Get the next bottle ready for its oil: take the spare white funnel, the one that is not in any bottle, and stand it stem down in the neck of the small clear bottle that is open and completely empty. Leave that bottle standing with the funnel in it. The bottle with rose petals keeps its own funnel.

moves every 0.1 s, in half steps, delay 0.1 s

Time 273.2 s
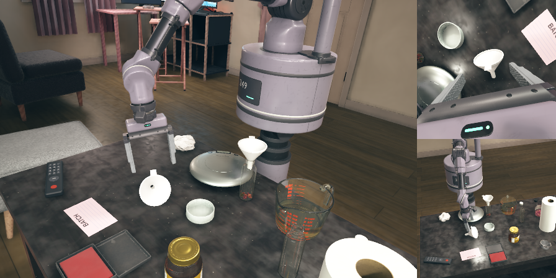C526 R467622443509600497406507467109e503495478

R509498467512500518500
R505500479506500512500
R501502491
hold
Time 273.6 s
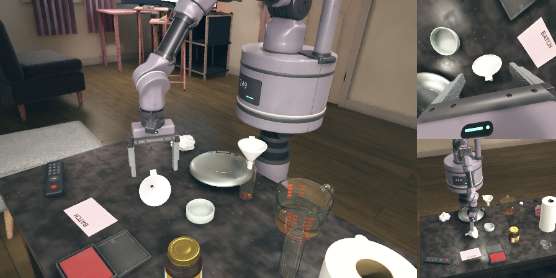C526 R468622438499600503406500467109e508495473

hold
R502500501
R502502501500500500495
R500514500
R499528502
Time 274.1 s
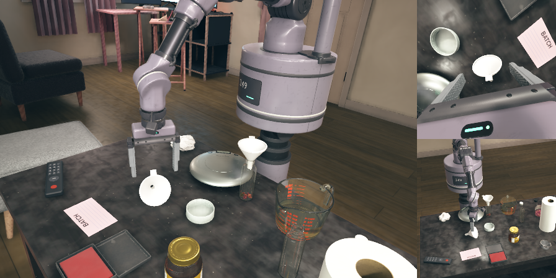C526 R468623438499600503406500467109e508496472

R499550502
R499570502
R499570502
R499560502
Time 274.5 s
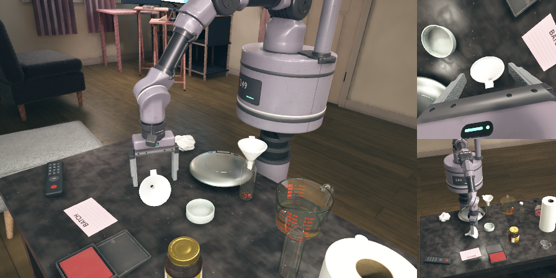C526 R468635438500600504406501467104e507509472

R499542502
R499528502
R499514502499500502500
R500504500
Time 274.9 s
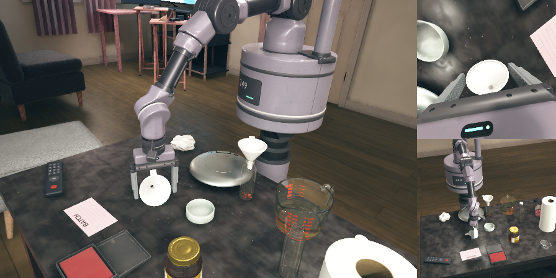C526 R468643439500600504406501467104e507516473

hold
hold
R500500500500500500497
hold
hold
